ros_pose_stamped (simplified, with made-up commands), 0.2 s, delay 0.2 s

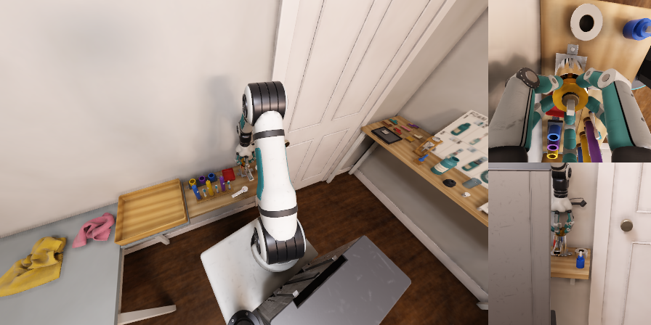R 552 -199 121, 0 0 -100, -54 84 0, 43, tips 0 -28 145, 28 -10 146, 18 25 145, -17 24 146, -27 -10 145. Camera 8 145 900, 53 -33 -78, -53 -85 0
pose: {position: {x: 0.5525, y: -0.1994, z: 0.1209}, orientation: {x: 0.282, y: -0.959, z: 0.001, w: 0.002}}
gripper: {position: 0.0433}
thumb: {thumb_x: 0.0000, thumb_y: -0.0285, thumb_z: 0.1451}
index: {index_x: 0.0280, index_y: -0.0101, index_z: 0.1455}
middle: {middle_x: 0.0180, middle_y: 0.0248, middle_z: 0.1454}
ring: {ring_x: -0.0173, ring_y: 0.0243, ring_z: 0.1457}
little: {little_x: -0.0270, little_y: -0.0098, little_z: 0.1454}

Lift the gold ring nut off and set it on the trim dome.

pose: {position: {x: 0.5515, y: -0.1981, z: 0.1236}, orientation: {x: 0.396, y: -0.918, z: 0.000, w: -0.001}}
gripper: {position: 0.0283}
thumb: {thumb_x: 0.0000, thumb_y: -0.0050, thumb_z: 0.1327}
index: {index_x: -0.0060, index_y: 0.0033, index_z: 0.1230}
middle: {middle_x: -0.0024, middle_y: -0.0059, middle_z: 0.1230}
ring: {ring_x: 0.0040, ring_y: -0.0045, ring_z: 0.1234}
little: {little_x: 0.0050, little_y: 0.0061, little_z: 0.1229}
